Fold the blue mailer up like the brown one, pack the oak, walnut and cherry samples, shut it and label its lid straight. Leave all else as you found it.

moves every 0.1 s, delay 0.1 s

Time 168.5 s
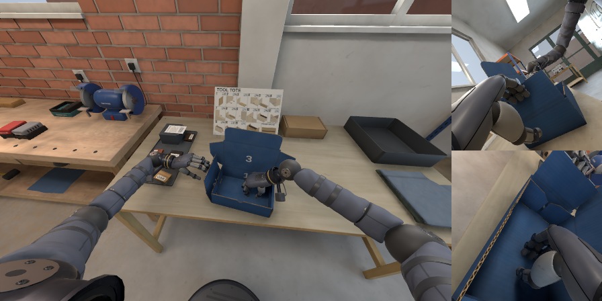C543 R529649340500600500406500533022t515528624i521565625m504565625r487566622l472568609e605596276 L477629352580558484443581512061t515492625i521416625m504415625r488414622l474416611e405610293 E511543

L525502495l500500499e505504500
L524505495i500498500l499496499
L521506496500500502500i500498500
L517506497501501506500
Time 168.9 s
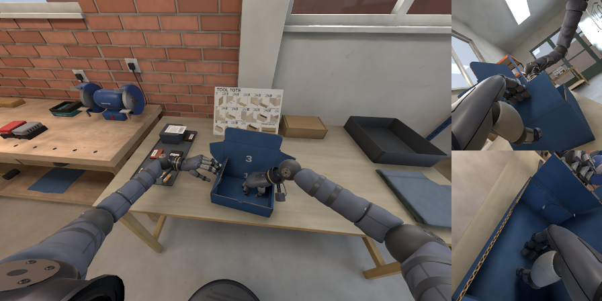C543 R529649340500600500406500533022t515528624i521565625m504565625r487566622l472568609e605596276 L488630349580558484444582512061t515492625i521416625m504415625r488414622l474416611e407612293 E511543

L512504498501501506500i500497500l500499499
L506503500501500504500l500499499
Rt500501499 Li500501500l500499499
Li500501500l500500499
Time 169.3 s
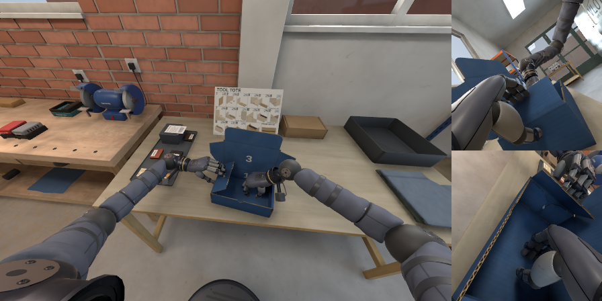C543 R529649340500600500406500533022t515528624i521565625m504565625r487566622l472568609e605596276 L491631348576563484438578514062t515492625i521413625m504415625r488414622l474416611e407611293 E511543

L501501501l499496499
L503500501501501504500i500501500
Ri500504501 L505500501502502511500
Rt500502500 L507500501503502516500t500497500i500502500m500501500
